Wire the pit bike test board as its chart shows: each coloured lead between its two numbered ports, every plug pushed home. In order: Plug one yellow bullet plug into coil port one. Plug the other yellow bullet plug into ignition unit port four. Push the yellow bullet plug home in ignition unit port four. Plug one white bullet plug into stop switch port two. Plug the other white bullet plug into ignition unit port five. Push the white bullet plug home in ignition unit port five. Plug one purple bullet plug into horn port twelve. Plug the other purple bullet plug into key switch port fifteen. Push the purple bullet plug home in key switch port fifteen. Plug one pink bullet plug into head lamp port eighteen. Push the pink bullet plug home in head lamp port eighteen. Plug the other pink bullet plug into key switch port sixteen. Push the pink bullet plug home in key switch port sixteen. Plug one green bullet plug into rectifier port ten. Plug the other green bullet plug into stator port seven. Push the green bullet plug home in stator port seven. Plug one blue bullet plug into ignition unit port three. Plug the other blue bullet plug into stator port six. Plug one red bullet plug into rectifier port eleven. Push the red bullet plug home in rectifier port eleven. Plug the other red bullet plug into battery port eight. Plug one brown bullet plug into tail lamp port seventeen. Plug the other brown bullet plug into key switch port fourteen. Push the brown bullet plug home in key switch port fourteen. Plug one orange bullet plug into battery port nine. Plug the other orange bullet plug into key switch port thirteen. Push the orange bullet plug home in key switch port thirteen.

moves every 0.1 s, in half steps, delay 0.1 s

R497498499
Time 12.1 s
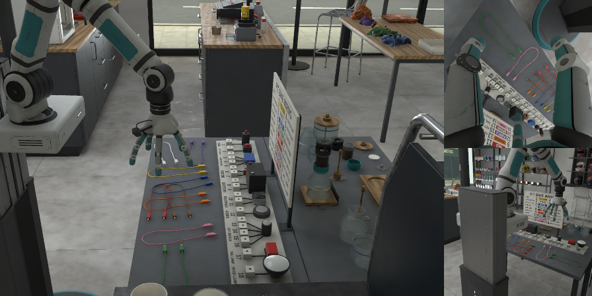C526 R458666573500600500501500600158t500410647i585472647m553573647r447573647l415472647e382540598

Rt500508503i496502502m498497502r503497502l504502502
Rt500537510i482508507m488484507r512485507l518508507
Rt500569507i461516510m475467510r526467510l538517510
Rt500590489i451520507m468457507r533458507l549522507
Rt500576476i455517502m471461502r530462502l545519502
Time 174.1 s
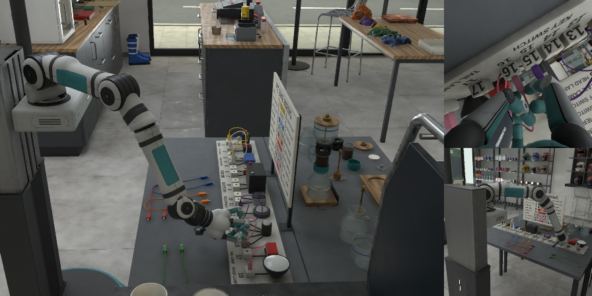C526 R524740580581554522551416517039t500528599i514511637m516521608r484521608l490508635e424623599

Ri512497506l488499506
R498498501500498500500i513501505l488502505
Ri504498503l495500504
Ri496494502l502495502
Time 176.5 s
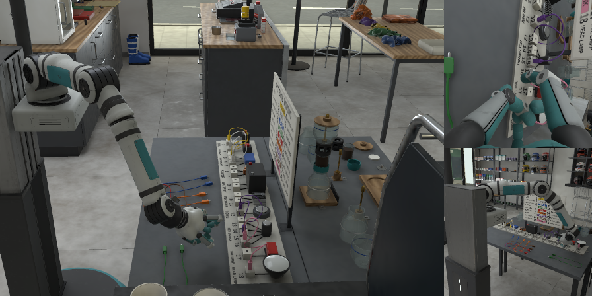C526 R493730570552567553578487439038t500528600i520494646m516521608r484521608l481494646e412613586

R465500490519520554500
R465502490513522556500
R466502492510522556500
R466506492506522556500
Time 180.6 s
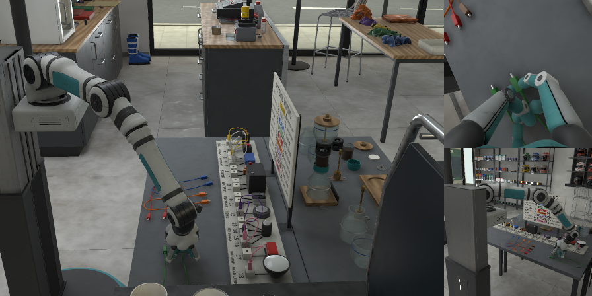C526 R472745573494587549510549414038t500528600i512498642m516521608r484521608l488498642e418619592

R482392512478488510500
R473386518473482510500
R467384519471480510500
R463384520468480509500
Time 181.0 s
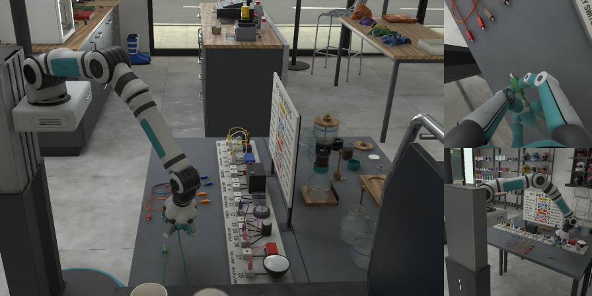C526 R468725574486593534516536408038t500528600i512498642m516521608r484521608l488498642e418597597

R459382522466478510500
R459380522467476508500
R458380523466476506500
R458380523466476503500
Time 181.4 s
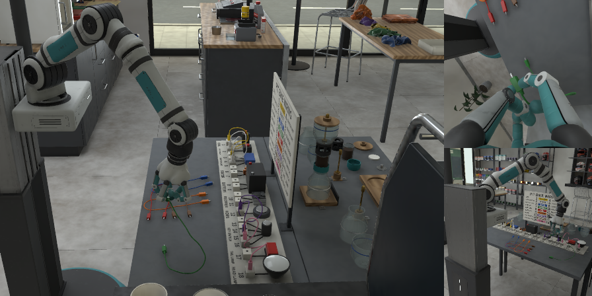C526 R459697578477597504531511406039t500528599i512498642m516521608r484521608l488498642e408563616

R456380524467476500500
R455380523467476498500
R456380520467478498500
R460378519468478495500
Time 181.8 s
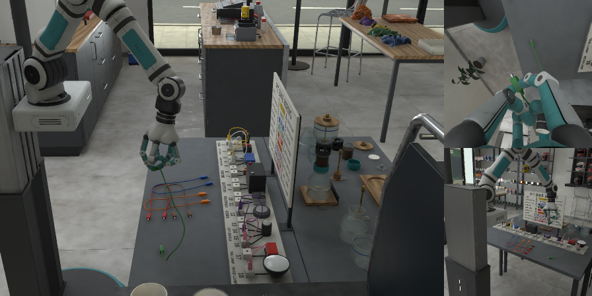C526 R451675581480596479546490412038t500528600i512498642m516521608r484521608l488498642e394548628

R468376517470480494500
R478376517472480490500
R488380525473478489500
R494386538478476488500
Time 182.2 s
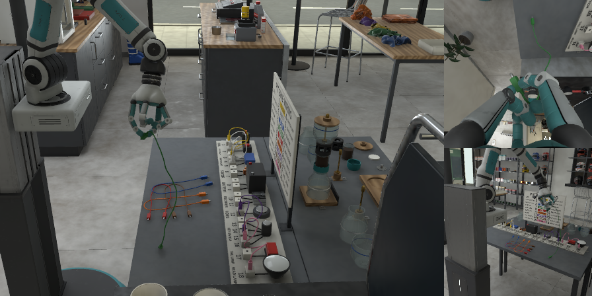C526 R444648585491589455558468425039t500528599i512498642m516521608r484521608l488498642e370536642

R500410550486474490500
R504438560493472493500
R508468567496472498500
R509486568499472503500
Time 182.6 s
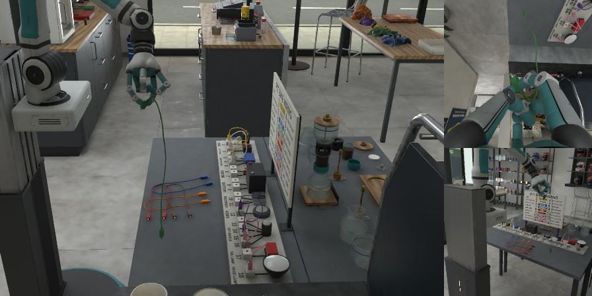C526 R445627597511583445569454444038t500528600i512497642m516521608r484521608l488498642e346534650

R508496569501472504500
R506500568499470506500
R506502568499470506500
R509500568501470504500
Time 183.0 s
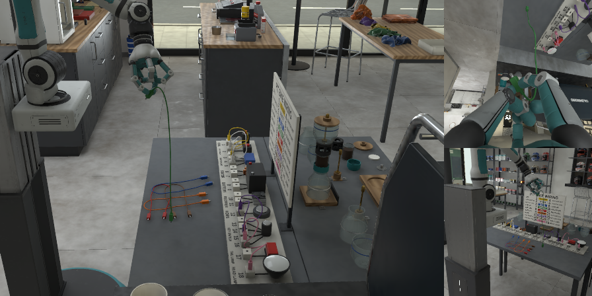C526 R446626611518582446580456459039t500528599i512497642m516521608r484521608l488498642e341534649

R508500567501470504500
R506500568499470506500
R506498568498470504500
R508498567498470504500
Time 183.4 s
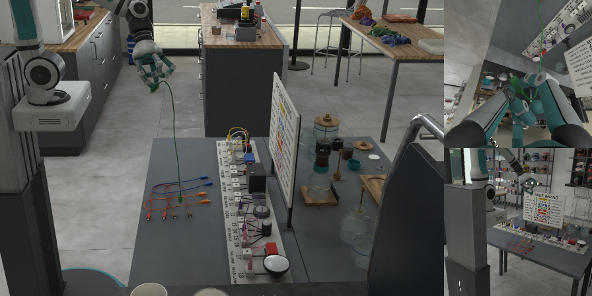C526 R448626627527582450589458479038t500528600i512497642m516521608r484521608l488498642e338534648

R508500567499472506500
R508502569499472506500
R508500569498472504500
R508498567498472504500
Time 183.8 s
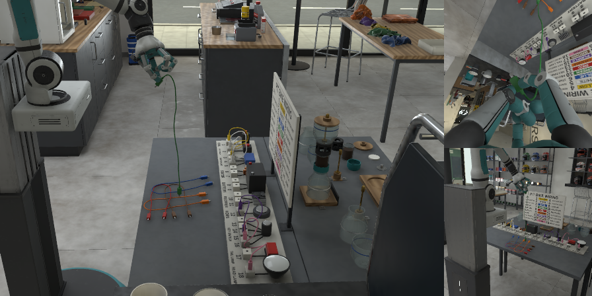C526 R450626643535582455592462500039t500528599i512497642m516521608r484521608l488498642e338534645

R508498567496472505500
R508500567496472505500
R508500567498472504500
R508500567498474504500
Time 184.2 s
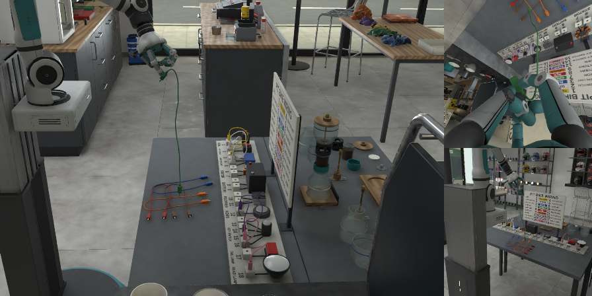C526 R452626660541582461591466524038t500528600i512497642m516521608r484521608l488498642e342534645

R508500567496474505500
R508500567496474505500
R508506567496476505500
R508516567496476508500
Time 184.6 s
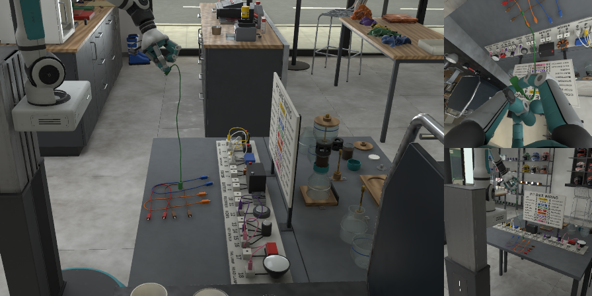C526 R454626674545582466586469540038t500528600i512497642m516521608r484521608l488498642e346534646

R509544564493476514500
R509572557492476517500
R509598539502478518500
R512610518514484517500
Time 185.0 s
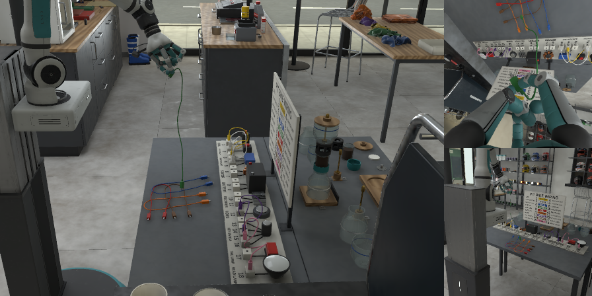C526 R456639690542586470579482559039t500528599i512497642m516521608r484521608l488498642e361534656

R525610491522492512500
R541604471528500506500
R558598454532506501500
R572594445533508495500
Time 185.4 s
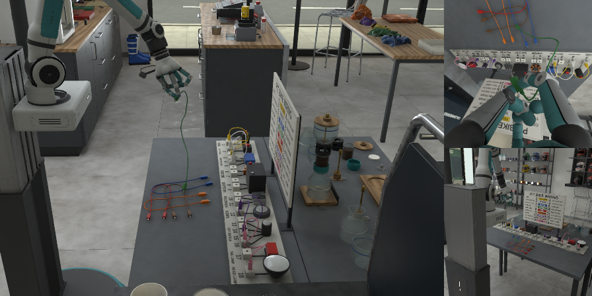C526 R461660690536592484578480560038t500528600i512497642m516521608r484521608l488498642e371537661

R577590439534510487500
R577588439534512482500
R577588439533512478500
R577590439531512475500
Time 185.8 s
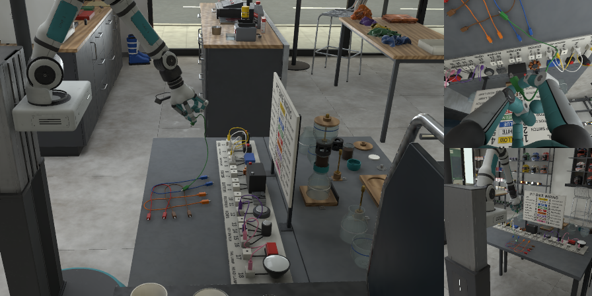C526 R478681679541591503580462547039t500528599i512497642m516521608r484521608l488498642e391544660

R576590438530510473500
R578586436530510468500
R573586440526510466500
R569586445521508467500
